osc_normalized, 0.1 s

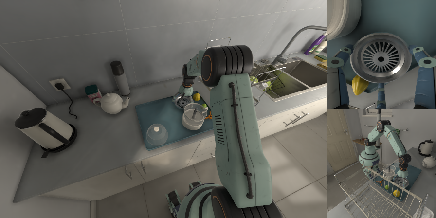R 559 -145 41, 4 -1 -100, 96 29 4, 132, tips 0 -75 148, 64 37 147, -64 37 147. Base. Camera 46 185 675, 60 -21 -77, -33 -95 0

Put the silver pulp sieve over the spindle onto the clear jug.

[0.007, 0.001, 0.126, 0.000, 0.000, 0.000, -0.65, 0.000, 0.000, 0.000, 0.000, 0.000, 0.000, 0.000, 0.000, 0.000, 0.000, 0.000, 0.000]
